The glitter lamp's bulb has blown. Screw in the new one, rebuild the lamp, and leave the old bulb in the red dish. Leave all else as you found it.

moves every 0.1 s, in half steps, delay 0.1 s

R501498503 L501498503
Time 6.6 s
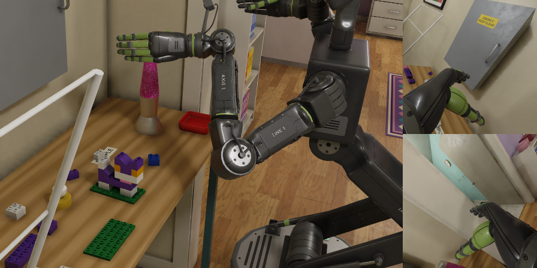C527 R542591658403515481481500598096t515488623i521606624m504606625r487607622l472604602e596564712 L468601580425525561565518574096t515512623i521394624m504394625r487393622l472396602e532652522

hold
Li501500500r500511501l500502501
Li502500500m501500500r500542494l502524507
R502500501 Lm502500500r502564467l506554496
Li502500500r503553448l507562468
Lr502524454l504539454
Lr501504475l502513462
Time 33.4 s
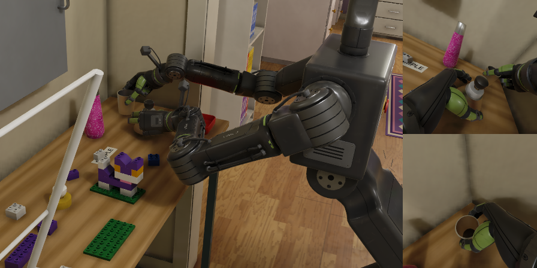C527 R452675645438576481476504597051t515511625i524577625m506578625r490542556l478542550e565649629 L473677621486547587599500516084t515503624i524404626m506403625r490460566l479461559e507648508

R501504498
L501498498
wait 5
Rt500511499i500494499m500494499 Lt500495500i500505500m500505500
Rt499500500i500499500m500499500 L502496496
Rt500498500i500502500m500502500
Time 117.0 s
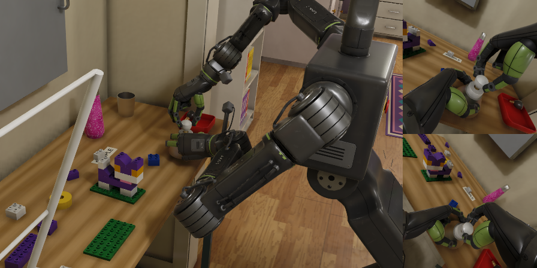C527 R502664588500600500400500503025t514526624i524565626m506566625r490542556l478542551e566582644 L503676587486547587599500516055t516485624i524418625m507411625r490457556l478459551e512661478

R502500501501610498500
R502500501501612498500e423508429
R502500501501612498500
R504500502501606498500e444516437
R504500502501586498500
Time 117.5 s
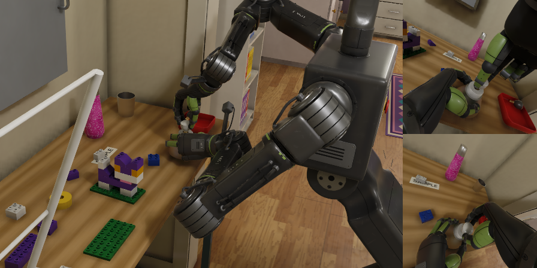C527 R502664588499600500450500587025t514526624i524565626m506566625r490542556l478542551e547586627 L503676587486547587599500516055t516485624i524418625m507411625r490457556l478459551e512661478

R504500500501564498500
R504500500499534497500
hold
R503500499500500500500
Li499520497m498519497
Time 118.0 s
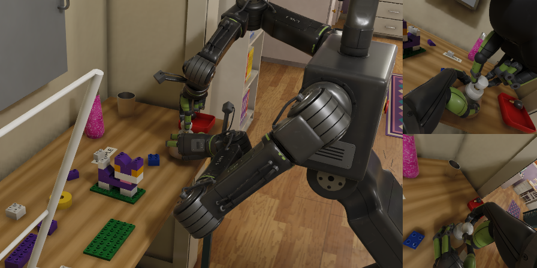C527 R502664588500600500488500599025t514526624i524565626m506566625r490542556l478542551e544588623 L503676587486547587599500516055t516485624i524418625m507411625r490457556l478459551e512661478

hold
Rt501514496i499492497m501494498r500501499
R503498499t500505499i500497499m500498499r500501500
Rt500499500i500501500m500501500r500499500
R502498501t500497500i499503500m499503500r500499500
R502498501500496500500t500495500i499505500m500505500
R502498501499476502500t500492500i499510500m500508500r500500503l500499504
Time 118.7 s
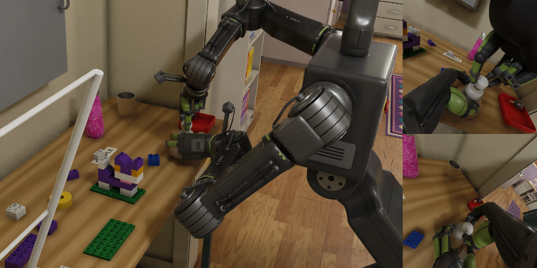C527 R502664588500600500486500599031t514523624i524569626m505570625r490541556l478542551e544588623 L503676587486547587599500516055t516485624i525419625m506411625r490457556l478459551e512661478

R502496501499452502500t500495500m501505500r500499504l500499503
R502496501499424502500i500504499r500499507l501498506e533480538
R500498500501402503500t501500500l500499503
R502498501501392503500i501498500r500500504l500500503e562480564
R502496501501390503500r500500502l500500502
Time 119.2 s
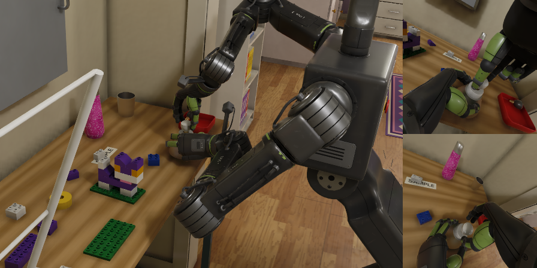C527 R502664589500600500423500564042t515518624i523575625m506575625r490540563l478540557e554584635 L503676587486547587599500516055t516485624i525419625m506411625r490457556l478459551e512661478

R501494498499390502500r500500502l501499502e578492567
R501496498499392502500r500500502l501499502
R500496500498400504500e561488539
R500498500498410504500
R499496497499424502500e514450489
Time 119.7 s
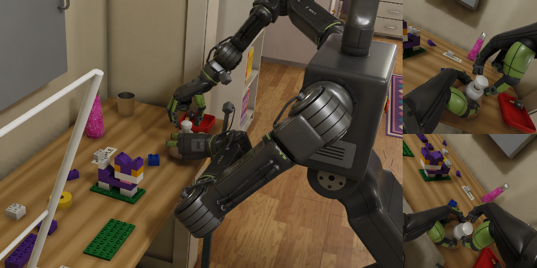C527 R503664588501600500404501473041t515518624i524574626m506575625r490540566l479539559e571580647 L503676587486547587599500516055t516485624i525419625m506411625r490457556l478459551e512661478

R499496497499444502500
R496494500500458504500
R496496503501464503500
R499496502501464503500
R502498501500464500500
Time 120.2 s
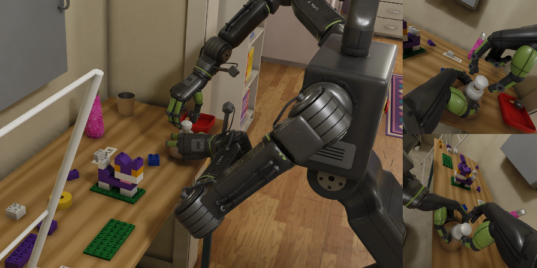C527 R502664589500600500423500436041t515518624i524574626m506575625r490540566l479539559e571576645 L503676587486547587599500516055t516485624i525419625m506411625r490457556l478459551e512661478

R502500501500456500500
R502498501502442501500
R502498501501432503500e488564507
R503498499501422503500
R501498498501408503500
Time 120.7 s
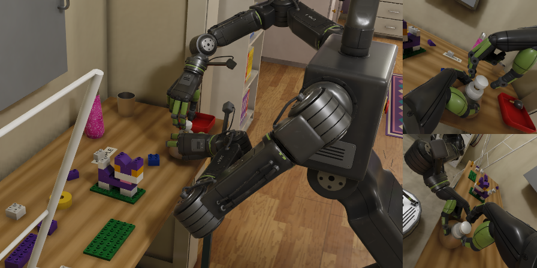C527 R502664589500600500469500405041t515518624i524574626m506575625r490540566l479539559e569594649 L503676587486547587599500516055t516485624i525419625m506411625r490457556l478459551e512661478

R501500498502396501500e432534456
R501500498502390501500
R502500496503388504500e422516433
R503500499503388504500
R503502499504388502500e433502423
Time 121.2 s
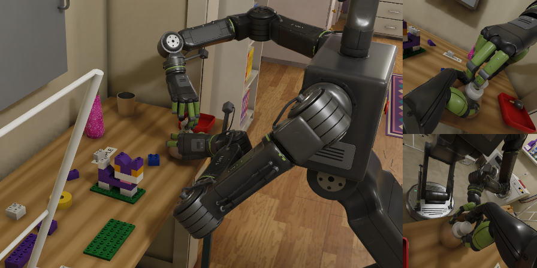C527 R502663589499600499564500423041t515518624i524574626m506575625r490540566l479539559e551601635 L503676587486547587599500516055t515485624i525419625m506411625r490457556l478459551e512661478

R503502499504388502500
R502500501504388502500e456490432
R502502501505388503500
R502500501505398503500e477480455 Lt503464490i497520496m500519497
R502498501504420502500
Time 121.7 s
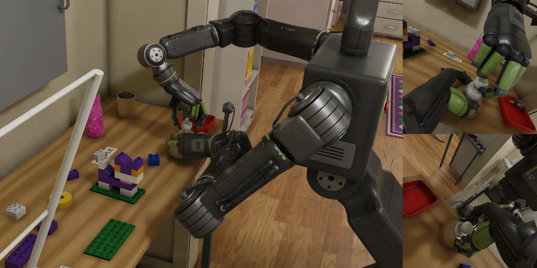C527 R502664588500600499599500514041t515518624i524574626m506575625r490540566l479539559e540599619 L503676587486547587599500516055t516485624i525419625m506411625r490457556l478459551e512661478

R501498503502444501500
R501498503502472501500
R502498501
hold
hold
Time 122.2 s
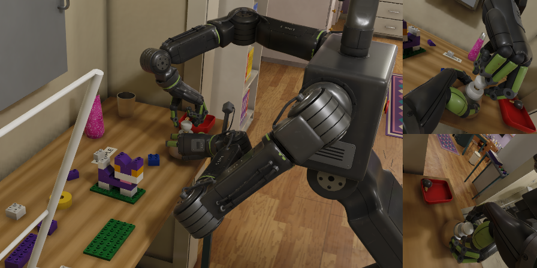C527 R502664589500600500592500538041t515518624i524574626m506575625r490540566l479539559e539598617 L503676587486547587599500516055t516485624i524419625m507411625r490457556l478459551e512661478

Rt500505500i500494500m500496500
R502496501
Ri500494500m500496500
R503498499t500504500i500494500m500496500
Ri500494500m500496500
Rt500503500i500497499m500496500
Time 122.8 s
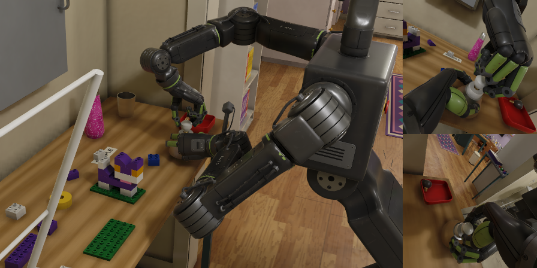C527 R503664589500600500592500538028t515524624i525566626m506568625r490540566l479539559e539598617 L503676587486547587599500516055t516485624i524419625m507411625r490457556l478459551e512661478

Rt500499500i499500499m500496500
R500500500t500510498i498493498m500496499r500500499l500500499
Rt502522494i498487497m499491497r500500497l501500498
Rt503528491i498483496m499488495l501500497
Rt503529489i498483494m499487494r500500497
R501498498499504502500r500500497l501500497
R501498498500522500500i497483494
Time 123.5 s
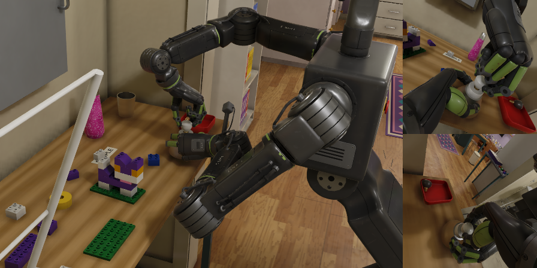C527 R502664589500600500593500538024t515527624i524565626m506567625r490540563l479539557e539598617 L503676587486547587599500516055t516485624i524419625m507411625r490457556l478459551e512661478

R500498500500544500500r500500497l500500498e502504505
R500498500498568499500r500500497l500500498
R501496498498588499500
R500496500498598499500t503527490r500501497l500501498e524510543
R500496500498600499500
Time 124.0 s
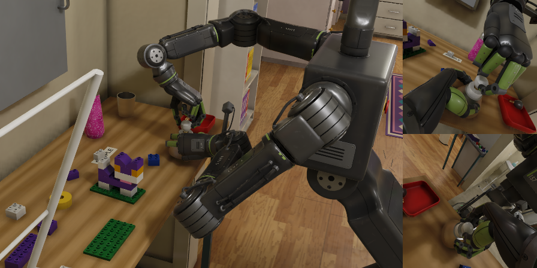C527 R503664589500600500598500481024t515527624i524565625m506567625r490540559l479539553e542601623 L503676587486547587599500516055t516485624i524419625m507411625r490457556l478459551e512661478

R500496500500602500500
R500496500500602500500e553500568 Le500502500
R498496499497600501500r500501499l500501499
R498494499497600501500e566488566
R498496499500600500500 Lt500464490m499518497
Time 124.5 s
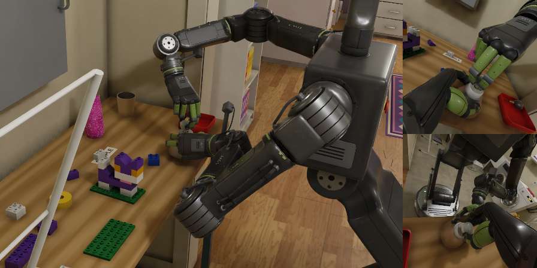C527 R503664589501600500542500409024t515527624i524565625m506567625r490541557l478540552e557600641 L503676587486547587599500516055t517485625i524419625m507412625r490457556l478459551e512661478

R498496499500600500500t502527490r499501499l500501499
R497496501499598502500e566468543
R497496501499596502500
R498494499499582502500e538444514
R499496497499568502500
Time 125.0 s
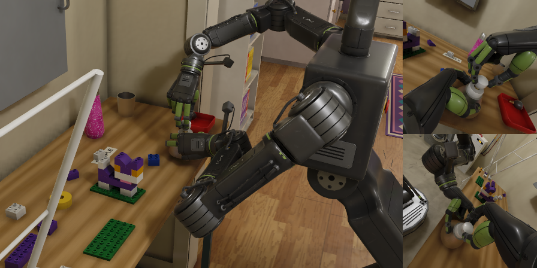C527 R503665589501600500454501411024t515527624i524565625m506567625r490542556l478542550e572591650 L503676588485547587599500516055t517485625i524419625m506411625r490457556l478459551e512661478

R497496496499560502500e502416479
R497496496499552502500
R499496497501542503500
R501496498502534501500e488442465
R501496498500530500500
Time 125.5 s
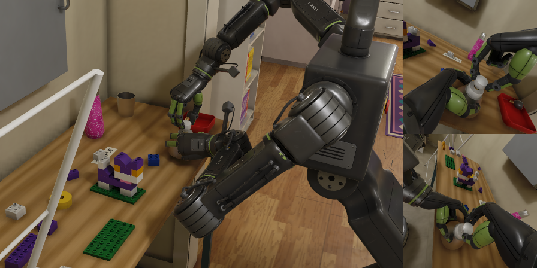C527 R503665589501600500417500444024t515527624i524565625m506567625r490542556l478542550e569571642 L503676587486547587599500516055t516485624i524419625m506411625r490457556l478459551e512661478

R502496501500530500500e511532523
R501496503502532501500e515550534
R501496503502544501500e507564530
R501498503503566499500
R500498504500578500500t503523493i498486496m500489496r500501500
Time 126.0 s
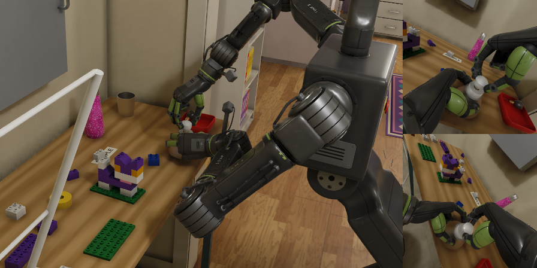C527 R503664588501600500403501477024t514527624i524565625m506567625r490542556l478542550e570583647 L503676587486547587599500516055t516485624i524419625m506411625r490457556l478459551e512661478

R499498502500566500500t503522493i498487496m500490496
R499498502500548500500t503525492i498486496m500489496 Lt500464491m500518497
R502498501503540499500t504528490i497484495m500487495
R504498502503540499500t505529490
R502500501501540498500
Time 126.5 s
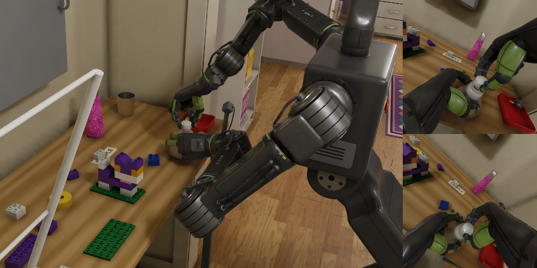C527 R502664588500600500404500528024t512526624i525564626m506567625r490543556l478542550e562586643 L503676588486547587599500516055t515485625i524419625m507411625r490457556l478459551e512661478

R501500503501538498500
R503500504501538498500t508529490i497486495
R503500504501540498500
R504500502501540498500t510529490e473498473
R504500502501540498500
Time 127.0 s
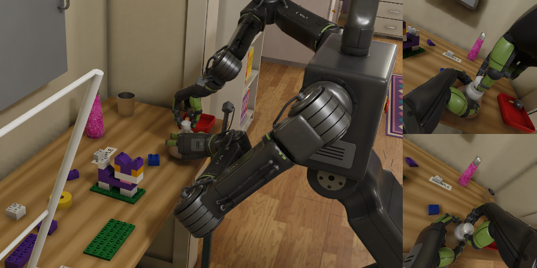C527 R502664588499600500420499560023t510527624i525563625m507567625r490543556l478542550e555587637 L503676588486547587599500516055t515485625i525419625m507411625r490457556l478459551e512661478

R505500503501540498500t512529490
R505500504500538496500
R505500503500532496500t516529490m499486494 Lt502464490
R505500503501522498500
R505500503501512498500t519529489m499485494
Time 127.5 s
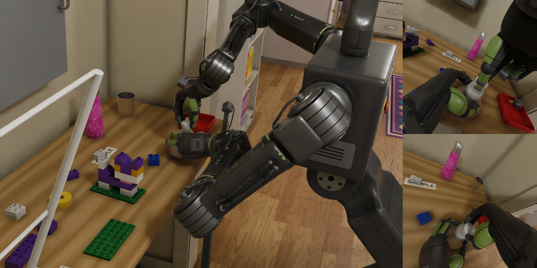C527 R502664588499600500442500581022t506528623i525561625m507568625r490543556l478542550e550589632 L503676588487547587599500515055t515485625i525419625m507411625r490457556l478459551e512661478

Rt520529489
Rt521529489i496487495
hold
Rt514520494i497491497m499490496
Rt504505499i499498499m500497499 Lt504465490
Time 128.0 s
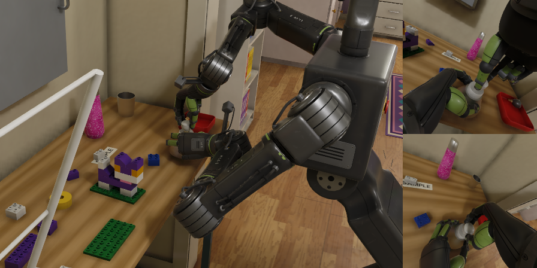C527 R502664589499600500444499583022t507528623i525562625m507568625r490543556l478542550e550589632 L504676588487547587599500514055t514485625i525419625m507412625r490457556l478459551e512661478

Rt500499500i500502500m500501500
Rt500497500i500504500m500503500
R504498500t501494500i500509500m500507500r500500501l500500501
R503494499t505481500i500522499m500519500r500498504l500499503
R502486501t507474501i498531499m499525501r500499503l501497504
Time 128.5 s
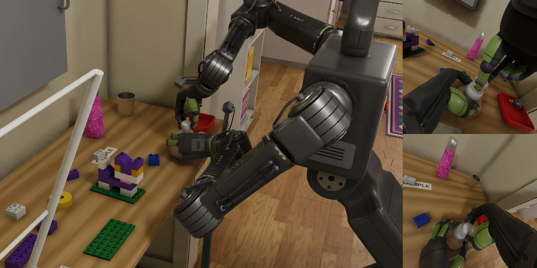C527 R502664589499600500445500583034t507522623i525569625m507573625r490543556l478542551e550589632 L504676588487547587599500515055t515485624i525419625m507412625r490457556l478459551e512661478

R498472504499502502500t506480501i499522500m499517500r500498506l501499504
R495456511496502503500t504490500i499510500l501499502e517472511 L496500498
R487440527494504508500t502498500r500500504l500500502 L492500503
R477434542491508514500t502500500i499499500r500500502l500500502 L487500509t504464490
R468438562489510519500r500500502l500500502 L477500520
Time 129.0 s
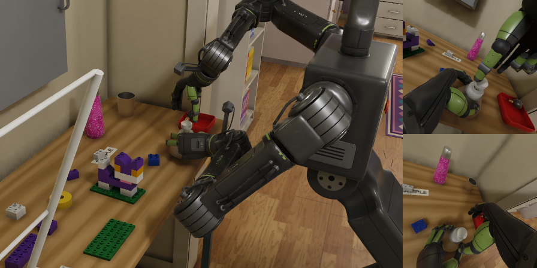C527 R500653593495600497447500585079t514500624i524594625m506593625r490541563l478539556e557582637 L503676588486547587599500515055t515486624i525420625m507413625r490457556l478459551e512661479

R459446576486512524500r500500502 L467500531
R454460585486514529500r500500502l501500502e558504546 L460500541e489488532
R452474590485516531500e551512541 L458500546e487486536
R451488592485516531500r500499501e547524536 L458500546e489486537
R450504589487516531500l500500501e538534532 L458500544e491486538
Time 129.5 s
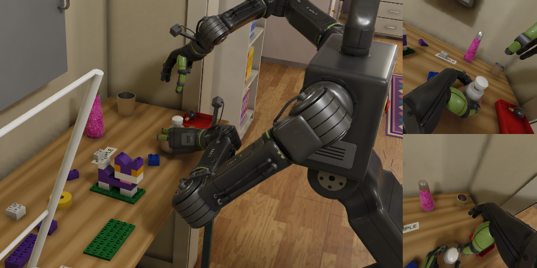C527 R487642614470594486458500591079t515500624i523594625m506593625r490541566l479539559e571585648 L494676597486547587599501516055t516486625i524420625m507413625r490457556l478459551e510658487

R451522587489516532500e528542525 L457500543e492486539
R453538584490516531500 L456500545e494486539
R456552581490514529500 L456500545e496486540
R460558574491514527500 L456500545e496484540
R466558561493512523500 L457500543e497484543
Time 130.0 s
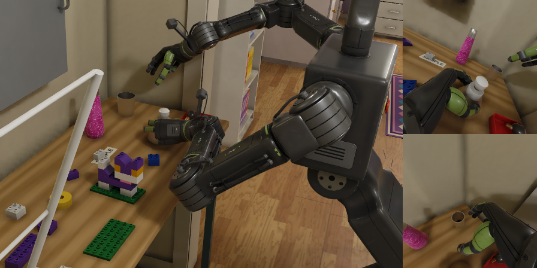C527 R473651638444581483471500596079t515500624i523594625m506593625r490540566l478539559e576597653 L484676609486547587599500516055t516486625i524420625m507413625r490457556l478459551e508654497

R471550546495510520500 L457500542e500484542
R481536531497506514500 L462500537e501484538
R488522516500504509500 L467500531e501486534
R495510506 L479500521e502490523
L488500512
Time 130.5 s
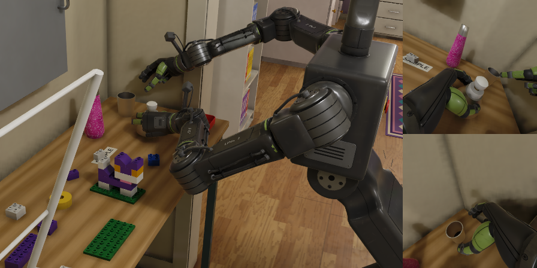C527 R467661648432572484477500597079t515500624i523594625m506593625r490540566l478539559e575605653 L475676619486547587599501516055t516486625i524420625m507413625r490457556l478459551e508651506

L493500505
hold
hold
L496500503
hold
hold
